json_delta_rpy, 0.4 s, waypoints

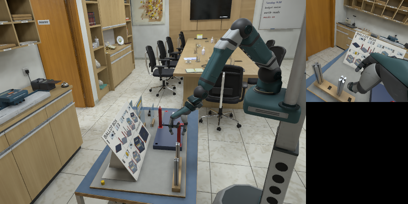R 389 480 232, -17 37 -91, 91 41 0, 24, tips 15 20 124, 15 74 125, 6 44 74. Base. Camera -14 1274 807, 52 -75 -41, -83 -55 -4

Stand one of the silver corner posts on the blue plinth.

{"arm": {"position": {"x": -13.5, "y": 30.1, "z": -61.6}, "rotation": {"roll": 2.6, "pitch": 0.9, "yaw": 0.2}, "thumb": {"thumb_x": -0.7, "thumb_y": 0.0, "thumb_z": -0.1}, "index": {"index_x": 0.2, "index_y": 0.7, "index_z": 0.3}, "middle": {"middle_x": 0.5, "middle_y": 0.0, "middle_z": -0.7}}, "base": {"forward": -0.2, "left": 0.0, "turn_left": 0.0}}
